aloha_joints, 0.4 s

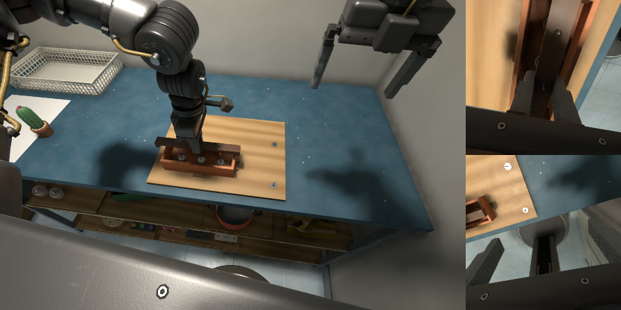R joints 155 7 -137 107 -38 52 -172, 457 -116 329, 0 0 -100, 0 -100 0, 110. L joints 113 27 -115 123 -67 10 99, 444 188 99, 0 0 -100, -100 -9 0, 23. Torso joints 716. Camera 121 16 541, 57 13 -81, 22 -98 0
[1.976, 0.467, -2.008, 2.144, -1.171, 0.172, 1.724, 0.21, 2.701, 0.125, -2.386, 1.870, -0.655, 0.909, -3.009, 1.00, 0.716]

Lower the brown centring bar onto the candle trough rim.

[1.903, 0.459, -2.030, 2.131, -1.155, 0.092, 1.715, 0.00, 2.702, 0.126, -2.385, 1.872, -0.655, 0.909, -3.007, 1.00, 0.716]
